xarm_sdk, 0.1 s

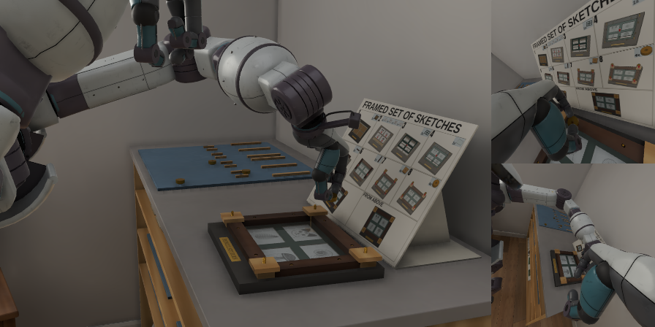R 342 -444 384, 0 0 -100, 71 71 0, 16, tips 24 32 133, 26 84 135, 8 55 93. L 725 -221 101, 1 2 -100, -77 -64 -2, 9, tips 24 -36 133, 27 -75 135, 9 -56 78. Base. Camera 167 -1109 427, 38 89 -24, 92 -39 0
right.set_servo_cartesian([342.0, -444.3, 383.8, -179.9, -0.1, 135.0])
right.set_gripper_position(116)
right.move_thumb(24.1, 32.4, 132.8)
right.move_index(25.6, 83.5, 134.7)
right.move_middle(8.5, 54.6, 92.8)
left.set_servo_cartesian([725.1, -220.9, 100.8, -179.0, 0.4, -50.1])
left.set_gripper_position(61)
left.move_thumb(24.3, -36.3, 133.1)
left.move_index(26.5, -75.1, 135.3)
left.move_middle(8.6, -55.5, 78.5)
base.move(0.0, 0.0, 0.0)

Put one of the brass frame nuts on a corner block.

right.set_servo_cartesian([342.2, -444.1, 383.7, -180.1, -0.1, 135.0])
right.set_gripper_position(117)
right.move_thumb(24.1, 32.2, 132.8)
left.set_servo_cartesian([721.6, -281.2, 99.8, -178.8, -0.1, -50.1])
left.set_gripper_position(0)
left.move_thumb(23.8, -40.5, 130.9)
left.move_index(27.5, -67.4, 131.4)
left.move_middle(8.6, -54.7, 79.0)
base.move(-0.1, -0.1, 0.0)
